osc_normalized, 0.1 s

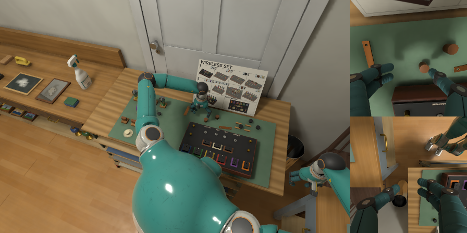R 394 -307 214, 1 0 -100, -48 88 0, 36, tips 0 -27 146, 12 26 147, -12 26 147. L 453 317 67, -1 0 -100, 32 -95 0, 70, tips 0 50 146, 12 -36 138, -12 -38 140. Base. Camera -109 -166 1118, 34 46 -82, 72 -68 -8

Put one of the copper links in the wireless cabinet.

[0.000, 0.000, 0.000, 0.000, 0.000, 0.000, 0.43, 0.000, 0.000, 0.000, 0.000, 0.000, 0.000, 0.000, 0.000, 0.000, -0.006, 0.046, -0.004, -0.001, -0.001, 0.007, 0.16, 0.000, -0.017, -0.025, 0.000, 0.025, 0.004, 0.000, 0.019, 0.001, 0.000, 0.000, 0.000]
